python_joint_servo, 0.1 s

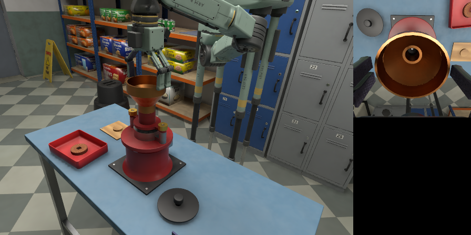R joints -53 111 75 79 71 108 149, 759 97 302, 0 0 -100, -1 -100 0, 118. Torso joints 607. Camera 1177 531 512, -70 -54 -47, -63 78 5
arm.servo_j([-0.925, 1.940, 1.303, 1.371, 1.245, 1.891, 2.604])
arm.gripper.move(0.118)
torso.move(0.607)

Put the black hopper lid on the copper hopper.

arm.servo_j([-0.895, 1.988, 1.287, 1.273, 1.229, 1.944, 2.633])
